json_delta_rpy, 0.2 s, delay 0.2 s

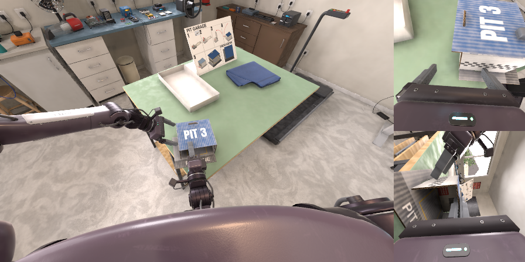R 421 -18 938, 100 7 0, 0 -3 100, 2. L 528 55 883, 5 -70 -71, -100 -7 0, 110. Base. Camera 127 -8 1449, 58 -7 -81, -13 -99 0

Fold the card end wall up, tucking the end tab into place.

{"right": {"position": {"x": -0.1, "y": 0.7, "z": -2.3}, "rotation": {"roll": -1.4, "pitch": 0.3, "yaw": 0.0}, "grip": 0.00}}
